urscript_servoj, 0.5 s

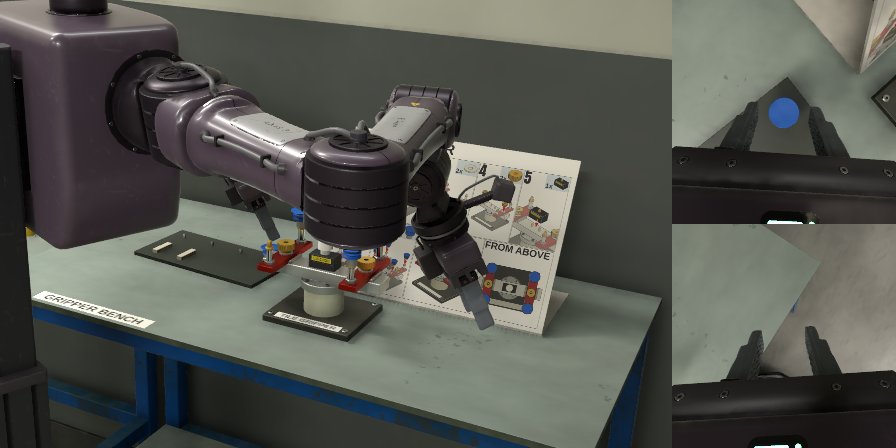R joints 100 96 -99 133 -80 -23 -26, 393 -404 183, 37 -20 -91, -49 -87 0, 43. L joints 95 59 -119 109 -44 -15 -69, 517 224 76, 38 -16 -91, -40 -92 0, 52. Torso joints 766. Base. Camera -486 -1145 714, 61 71 -35, 77 -64 3
servoj([1.7377, 1.6687, -1.7274, 2.3145, -1.3956, -0.4053, -0.4560]) # right
rq_move(155) # right
servoj([1.6621, 1.0275, -2.0686, 1.9009, -0.7612, -0.2549, -1.2095]) # left
rq_move(133) # left
set_torso([0.766])
set_base([0.000, 0.000, 0.0000])

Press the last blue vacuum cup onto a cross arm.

servoj([1.7376, 1.6675, -1.7276, 2.3133, -1.3956, -0.4051, -0.4558]) # right
servoj([1.6273, 1.0091, -2.0750, 1.8765, -0.7257, -0.2669, -1.2240]) # left
set_base([0.000, 0.000, -0.0001])
